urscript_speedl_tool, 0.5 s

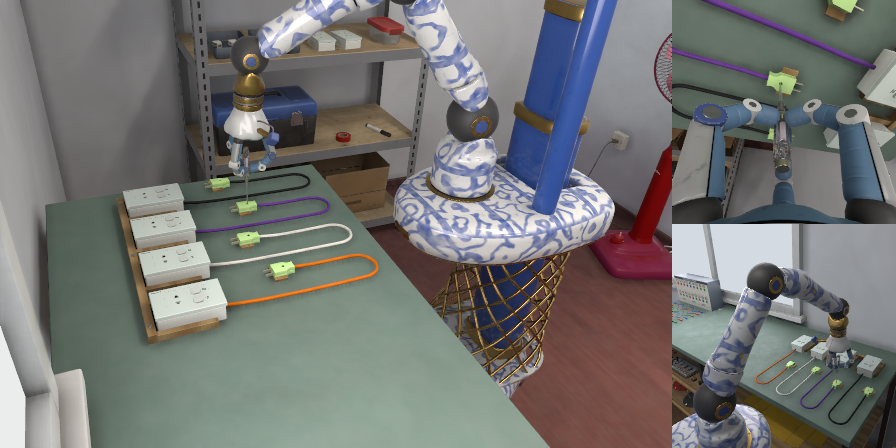R -166 590 1108, -7 100 0, -98 -7 -19, 8, tips 0 -13 132, 9 5 131, -11 5 131. Base. Camera 686, 3 54 84, 100 -5 0

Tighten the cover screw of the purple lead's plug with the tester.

speedl(in_tool([-0.001, -0.001, 0.000, 0.01, -0.10, 1.28]), a=5)
rq_move(255)
set_thumb([0.000, 0.000, 0.000])
set_index([0.000, 0.000, 0.000])
set_middle([0.000, 0.000, 0.000])
set_base([0.000, 0.000, 0.000])
